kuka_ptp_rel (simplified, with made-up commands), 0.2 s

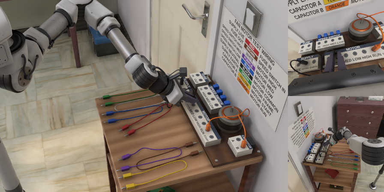R joints -32 100 107 122 144 63 86, 765 -230 893, 73 -23 -65, -30 -95 0, 10. Torso joints 623. Base. Camera 80 -944 1802, 41 61 -68, 83 -56 -1

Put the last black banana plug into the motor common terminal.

PTP_REL {A1 0.00, A2 -0.12, A3 0.22, A4 0.04, A5 0.47, A6 0.04, A7 -0.14}
GRIP(0.4)
